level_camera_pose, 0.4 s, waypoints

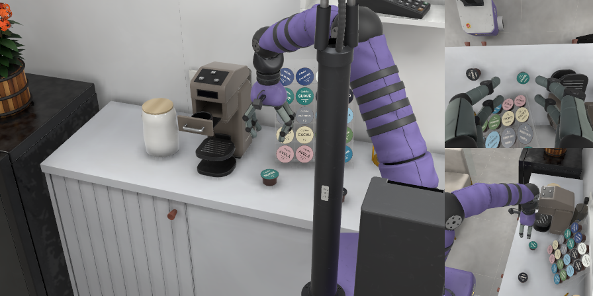R 80 873 1438, 0 100 -1, -93 1 38, 58, tips 18 -38 146, 18 36 146, -18 36 146, -18 -36 146. Camera 1069, -3 54 84, 100 5 0
R520718610500600499407501538058t500500500i500500500m500500500r500500500

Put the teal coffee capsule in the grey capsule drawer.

R520747621500600500407500538063t500498500i500504500m500504500r500496500
